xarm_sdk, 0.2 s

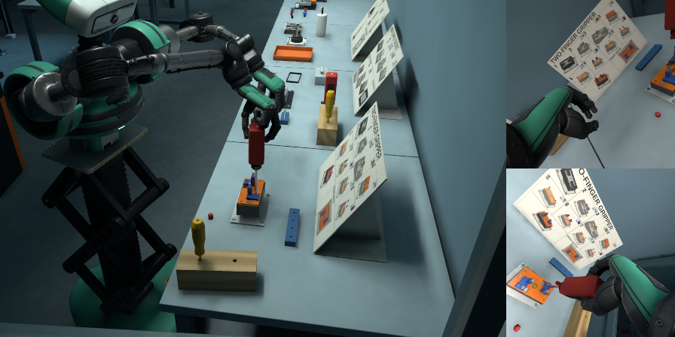R 523 32 274, 4 -34 -94, 96 28 -6, 37, tips 11 18 124, 22 69 124, 7 71 125, -10 43 56, -21 37 54. L 440 298 208, 1 0 -100, -100 1 -1, 11, tips 15 -35 125, 24 -63 126, 7 -58 125, -9 -41 61, -21 -39 55. Base. Camera 975 -943 883, -36 75 -55, 90 43 0
right.set_servo_cartesian([523.0, 32.2, 273.9, -176.1, 19.6, 107.7])
right.set_gripper_position(330)
right.move_thumb(11.3, 17.7, 124.3)
right.move_index(22.0, 69.2, 124.4)
right.move_middle(6.6, 70.7, 125.3)
right.move_ring(-10.4, 42.9, 56.2)
right.move_little(-21.1, 37.5, 54.2)
left.set_servo_cartesian([440.2, 298.4, 208.2, -179.4, -0.2, -90.4])
left.set_gripper_position(94)
left.move_thumb(14.6, -34.7, 124.5)
left.move_index(23.7, -62.9, 126.3)
left.move_middle(6.8, -57.8, 125.3)
left.move_ring(-9.5, -41.1, 60.9)
left.move_little(-20.5, -38.5, 54.9)
base.move(0.0, 0.0, 0.0)

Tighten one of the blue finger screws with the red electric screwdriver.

right.set_servo_cartesian([525.0, 31.2, 271.5, -176.0, 19.6, 107.7])
right.set_gripper_position(198)
right.move_thumb(14.3, 35.0, 121.4)
right.move_index(21.9, 63.0, 123.3)
right.move_middle(5.6, 61.3, 122.6)
right.move_ring(-10.6, 43.1, 55.7)
right.move_little(-20.5, 37.5, 54.5)
left.set_servo_cartesian([440.6, 298.5, 208.0, -179.5, -0.2, -90.4])
left.set_gripper_position(92)
left.move_thumb(14.5, -34.6, 124.6)
left.move_index(23.7, -62.8, 126.3)
left.move_middle(6.8, -57.3, 125.3)
left.move_ring(-9.6, -41.1, 60.9)
left.move_little(-20.8, -39.3, 54.7)
